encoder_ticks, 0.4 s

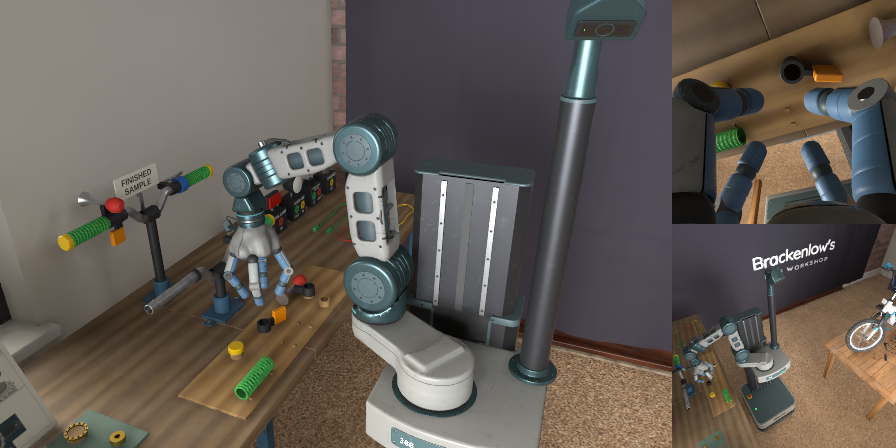R joints 121 -28 -1 119 -5 67 157, -22 -419 927, 4 9 -100, -42 91 7, 56, tips 0 -37 157, 37 0 157, 0 38 158, -38 0 158. Torso joints 515. Base. Camera 858 167 1570, -83 -38 -42, -41 91 -2
3420,1729,2034,3405,1992,2813,3835,56,0,-37,157,37,0,157,0,38,158,-38,0,158,515,0,0,2048

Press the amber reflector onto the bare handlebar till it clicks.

3424,1755,2124,3430,2011,2698,3803,56,0,-37,157,38,0,157,0,38,158,-38,0,158,515,0,0,2047
